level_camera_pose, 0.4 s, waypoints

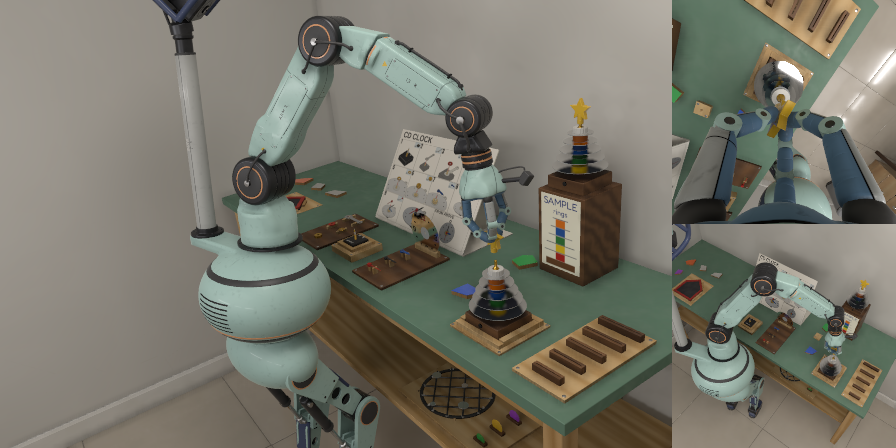R 242 532 1090, 9 99 -14, -86 1 -51, 3, tips 0 -15 146, 4 5 142, -5 5 143. Base. Camera 742, -6 39 92, 99 15 0
R561633522509599486414501449003t500500500i500500500m500500500 B500500500

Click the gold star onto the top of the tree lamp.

R560637521511598485414502449004t500523487i501485496m502484493
